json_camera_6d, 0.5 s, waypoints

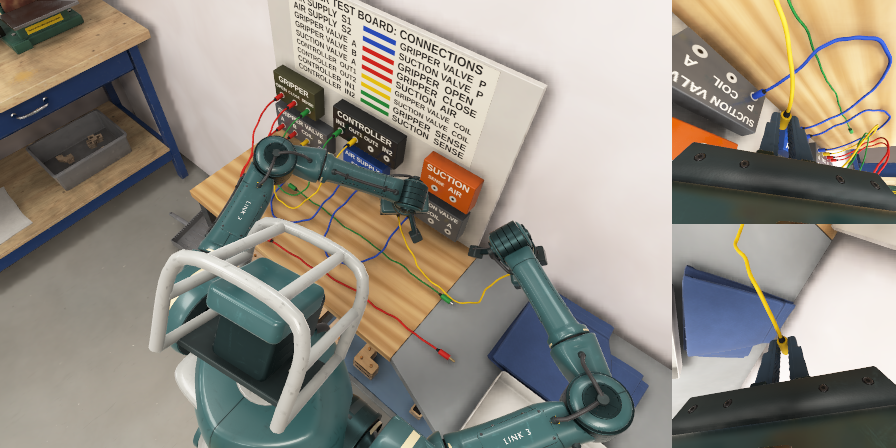R 428 105 1014, 51 35 78, 0 -91 41, 12. L 162 -38 1198, -1 11 99, -100 2 -1, 13. Base. Camera 1105, -1 -59 -81
{"right": {"position": [0.428, 0.105, 1.014], "rotation": [-0.859, 0.206, 0.469, 0.004, -0.913, 0.408], "gripper": 0.012}, "left": {"position": [0.162, -0.038, 1.198], "rotation": [0.024, 0.994, -0.109, -1.000, 0.023, -0.008], "gripper": 0.013}, "base": [0.000, 0.000, 0.000]}

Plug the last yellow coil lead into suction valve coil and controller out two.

{"right": {"position": [0.289, 0.040, 1.154], "rotation": [-0.842, 0.492, 0.222, -0.472, -0.871, 0.138], "gripper": 0.000}, "left": {"position": [0.088, -0.144, 1.203], "rotation": [-0.393, 0.918, -0.052, -0.892, -0.367, 0.262], "gripper": 0.000}, "base": [0.000, 0.000, 0.000]}
